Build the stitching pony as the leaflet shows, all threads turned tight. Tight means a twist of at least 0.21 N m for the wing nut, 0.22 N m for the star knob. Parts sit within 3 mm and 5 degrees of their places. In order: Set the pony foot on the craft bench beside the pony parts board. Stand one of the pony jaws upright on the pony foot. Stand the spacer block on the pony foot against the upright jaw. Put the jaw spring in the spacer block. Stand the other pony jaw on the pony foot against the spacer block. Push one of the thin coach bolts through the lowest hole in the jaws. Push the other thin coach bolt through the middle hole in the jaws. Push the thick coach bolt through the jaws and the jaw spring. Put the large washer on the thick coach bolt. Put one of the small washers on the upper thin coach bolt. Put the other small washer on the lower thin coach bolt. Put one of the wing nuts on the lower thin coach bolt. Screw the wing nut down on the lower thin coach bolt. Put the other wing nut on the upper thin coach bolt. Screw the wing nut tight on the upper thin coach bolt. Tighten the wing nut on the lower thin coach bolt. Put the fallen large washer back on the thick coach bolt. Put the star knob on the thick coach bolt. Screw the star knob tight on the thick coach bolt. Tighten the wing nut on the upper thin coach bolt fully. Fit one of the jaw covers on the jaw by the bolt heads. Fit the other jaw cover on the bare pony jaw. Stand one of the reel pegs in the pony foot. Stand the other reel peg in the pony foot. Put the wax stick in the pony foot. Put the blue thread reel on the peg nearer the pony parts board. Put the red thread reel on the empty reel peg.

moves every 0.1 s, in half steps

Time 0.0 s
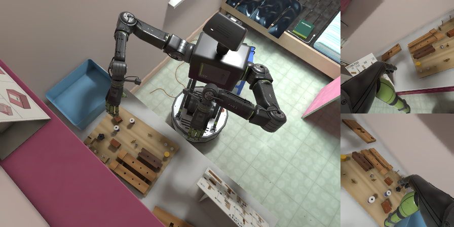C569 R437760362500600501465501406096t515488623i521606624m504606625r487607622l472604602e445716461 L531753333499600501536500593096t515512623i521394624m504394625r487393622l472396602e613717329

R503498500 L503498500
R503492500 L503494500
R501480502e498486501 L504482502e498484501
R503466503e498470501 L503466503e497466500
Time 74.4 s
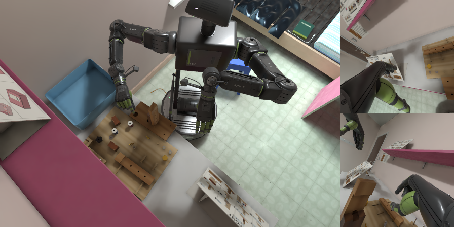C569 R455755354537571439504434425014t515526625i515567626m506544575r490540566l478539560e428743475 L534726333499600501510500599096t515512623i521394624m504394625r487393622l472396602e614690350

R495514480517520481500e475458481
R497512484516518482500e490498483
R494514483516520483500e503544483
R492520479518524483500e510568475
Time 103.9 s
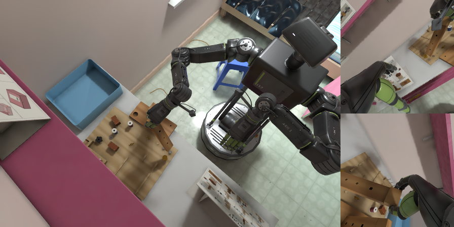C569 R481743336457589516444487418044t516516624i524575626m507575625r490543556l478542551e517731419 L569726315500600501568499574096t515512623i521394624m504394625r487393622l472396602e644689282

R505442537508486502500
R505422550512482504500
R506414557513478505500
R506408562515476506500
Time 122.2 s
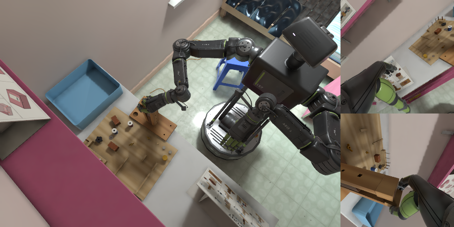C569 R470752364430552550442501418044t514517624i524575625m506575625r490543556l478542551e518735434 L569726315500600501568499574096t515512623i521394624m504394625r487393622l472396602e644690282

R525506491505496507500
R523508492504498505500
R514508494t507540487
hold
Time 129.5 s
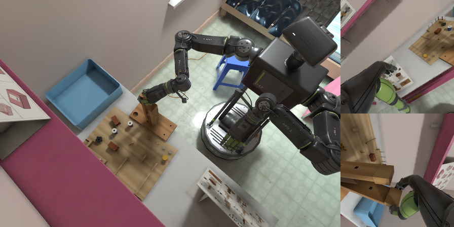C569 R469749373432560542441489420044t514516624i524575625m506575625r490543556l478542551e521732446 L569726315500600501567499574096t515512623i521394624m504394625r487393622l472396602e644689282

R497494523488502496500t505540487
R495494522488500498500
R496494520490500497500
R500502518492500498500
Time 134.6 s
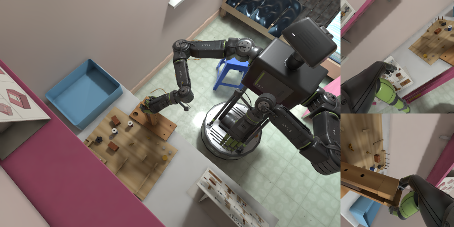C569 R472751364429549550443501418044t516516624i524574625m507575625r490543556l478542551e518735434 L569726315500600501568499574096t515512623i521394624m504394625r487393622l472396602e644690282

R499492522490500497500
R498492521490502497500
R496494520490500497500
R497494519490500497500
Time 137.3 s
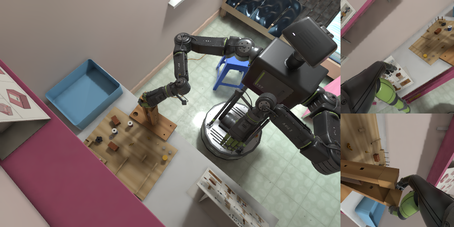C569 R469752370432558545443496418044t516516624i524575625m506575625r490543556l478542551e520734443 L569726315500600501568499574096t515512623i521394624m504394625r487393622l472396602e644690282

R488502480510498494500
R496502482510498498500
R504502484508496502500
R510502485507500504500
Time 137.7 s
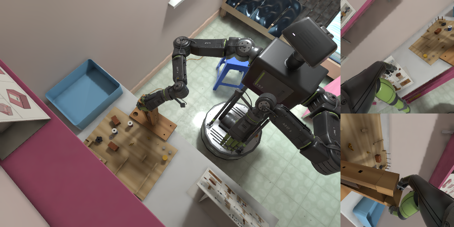C569 R468752366431555548444502417044t515516624i524575625m506575625r490543556l478542551e519734438 L569726315500600501567499574096t515512623i521394624m504394625r487393622l472396602e644690282

R515504485506504506500
R519504485507502508500
R521506486507500508500
R520508488505498507500
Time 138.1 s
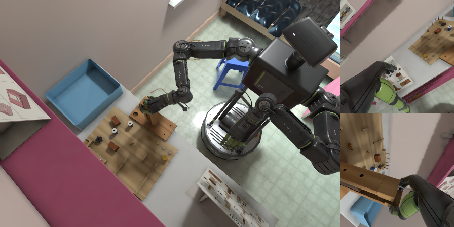C569 R471752363429548551443501418044t514516624i524574625m506575625r490543556l478542551e518736433 L569726315500600501568499574096t515512623i521394624m504394625r487393622l472396602e644690282

R519510490504498505500
R513510493504500502500
hold
hold
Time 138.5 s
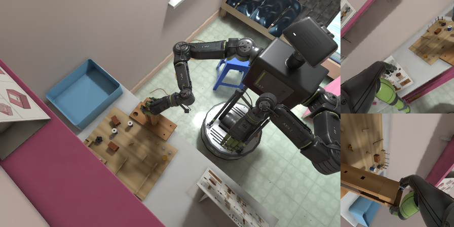C569 R473752361427546551443501418044t513516624i524574625m506575625r490543556l478542551e518737431 L569726315500600501568499574096t515512623i521394624m504394625r487393622l472396602e644690282

hold
R502498505
R500490509497500496500t507541487e498484512
R494488520491500495500e500484525
R489490528488500493500
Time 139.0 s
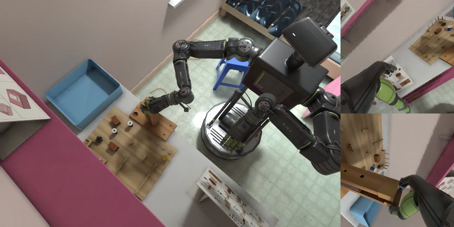C569 R472751363429549550443500418044t516516624i524574625m507575625r490543556l478542551e518735434 L569726315500600501567499574096t515512623i521394624m504394625r487393622l472396602e644690282

R489492533484500492500
R489494533483502493500
R487494534483502493500
R486494531484502492500
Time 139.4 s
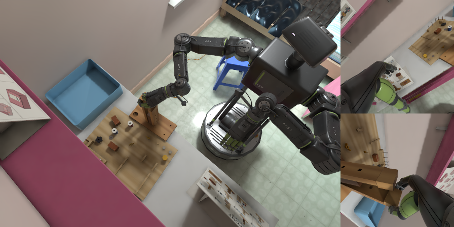C569 R469751370432559544442494419044t516516624i524575625m507574625r490543556l478542551e520733443 L569726315500600501568499574096t515512623i521394624m504394625r487393622l472396602e644689282

R489496530484502492500
R490496527487500495500
R496496516492500498500
hold
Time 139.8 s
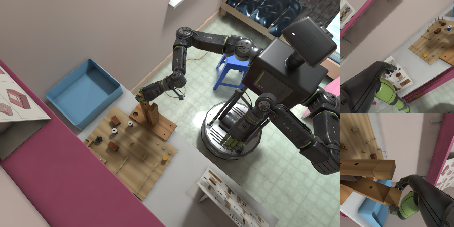C569 R466752376435565539441489420044t516516624i524575625m507574625r490543556l478542551e522731451 L569726315500600501568499574096t515512623i521394624m504394625r487393622l472396602e644690282

hold
R503496499
hold
hold
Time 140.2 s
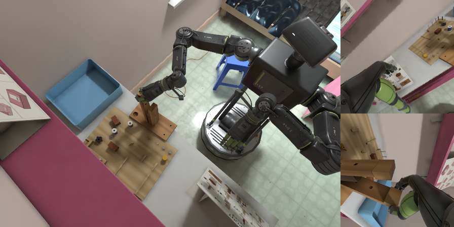C569 R466752375435565539441489420044t516516624i524575625m507574625r490543556l478542551e522731451 L569726315500600501567499574096t515512623i521394624m504394625r487393622l472396602e644690282

R503498504501498498500
R503502504499498497500
R502502505
R503500506
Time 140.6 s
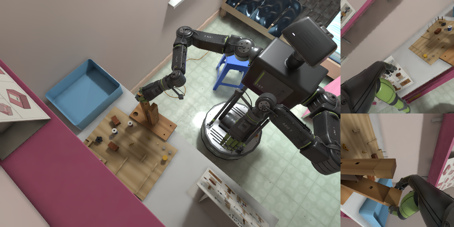C569 R466753376436566538441489420044t516516624i524575625m507574625r490543556l478542551e522731452 L569726315500600501568499574096t515512623i521394624m504394625r487393622l472396602e644690282

R507500508
R509498509t503541487i498480495
R509498509
R507496508
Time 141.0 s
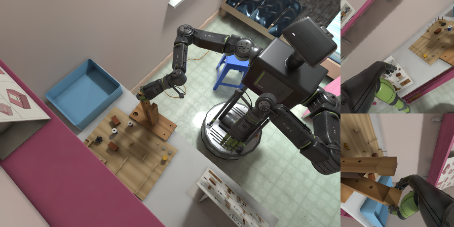C569 R467753378436566538441489420044t517516625i524575625m507574625r490543556l478542551e523730454 L569726315500600501568499574096t515512623i521394624m504394625r487393622l472396602e644690282

R504496509
R502496508501500498500
R502498505
Rt500541487
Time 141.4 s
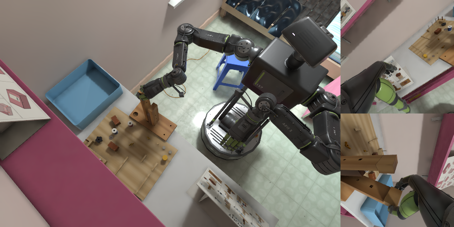C569 R467753379436567538441489420044t518516625i524575625m507574625r490543556l478542551e524729455 L569726315500600501567499574096t515512623i521394624m504394625r487393622l472396602e644690282

hold
R503496499
hold
R503496499
R499496493505498498500
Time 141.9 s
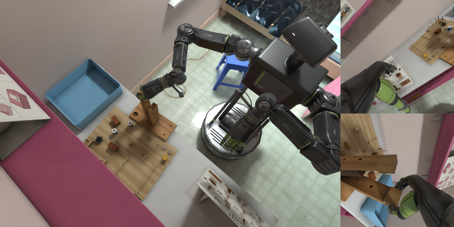C569 R466753379436567538441490420044t518516625i524575625m507574625r490543556l478542551e524729455 L569726315500600501567499574096t515512623i521394624m504394625r487393622l472396602e644690282

R497498485509498496500
R493498478512498495500t499541487
R492498477512496495500
R493498476512496495500
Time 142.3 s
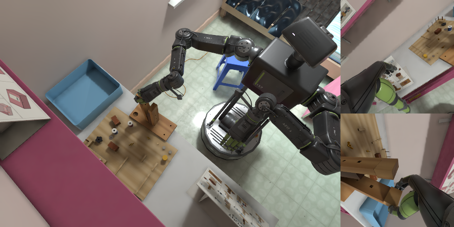C569 R464753375437566542443498418044t517516625i524575625m506574625r490543556l478542551e521731449 L569726315500600501567499574096t515512623i521394624m504394625r487393622l472396602e644690282

R493500476512496495500
R495500475512496495500
R500500475511498497500
R510498478509498505500
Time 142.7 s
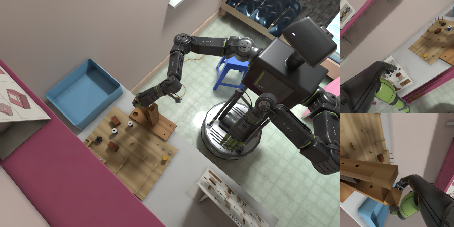C569 R463753369438564546444505417044t516516624i524575625m506574625r490543556l478542551e519733441 L569726315500600501567499574096t515512623i521394624m504394625r487393622l472396602e644690282

R520498479508496511500
R526498477509500514500
R527500476510506512500
R529502475510502512500
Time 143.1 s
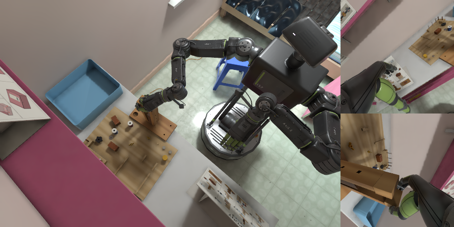C569 R467752365433554550443504418044t514516624i524575625m506575625r490543556l478542551e518735435 L569726315500600501568500574096t515512623i521394624m504394625r487393622l472396602e644690282

R528506477510498512500
R528510481509498509500
R526512485508498506500
R516512491505500503500
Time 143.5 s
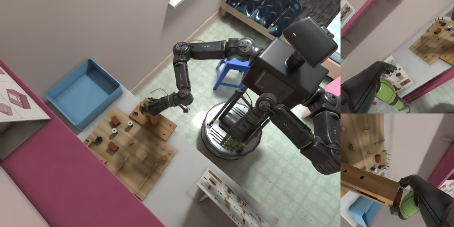C569 R472752361428546551444504417044t512516624i524574625m506575625r490543556l478542551e518736431 L569726315500600501568500574096t515512623i521394624m504394625r487393622l472396602e644690282

R507510495
hold
Rt508541487m499481493
R503504504
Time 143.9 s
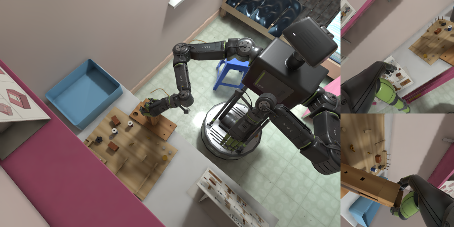C569 R472753360428546552443504418043t510516624i524574625m506574625r490543556l478542551e518737429 L569726315500600501567499574096t515512623i521394624m504394625r487393622l472396602e644690282

R503496504e498492508
R501486507498500499500
R496484516493500496500t508541487
R491486525488500493500
